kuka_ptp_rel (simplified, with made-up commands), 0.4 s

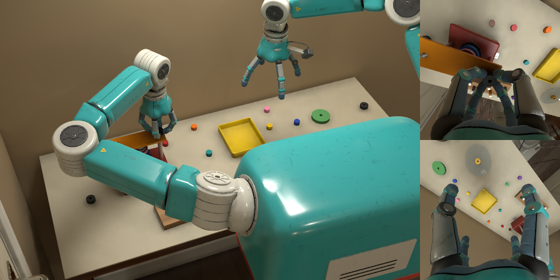R joints 143 24 -118 80 -27 71 146, 419 12 305, 0 0 -100, 0 100 0, 126, tips 0 -73 123, 72 0 123, 0 72 123, -72 0 123. L joints 73 71 -59 107 -85 94 32, 449 312 172, 0 -1 -100, 94 -33 0, 20, tips 0 16 122, 16 0 122, 0 -17 122, -17 0 122. Torso joints 409. Base. Camera -634 479 1230, 68 -19 -71, -28 -96 0

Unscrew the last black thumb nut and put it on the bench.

R: PTP_REL {A1 -0.04, A2 -0.02, A3 -0.02, A4 0.04, A5 -0.02, A6 -0.08, A7 0.01}
L: PTP_REL {A1 1.52, A2 0.48, A3 -2.24, A4 -0.07, A5 0.75, A6 -1.14, A7 50.21}
L: GRIP(4.3)
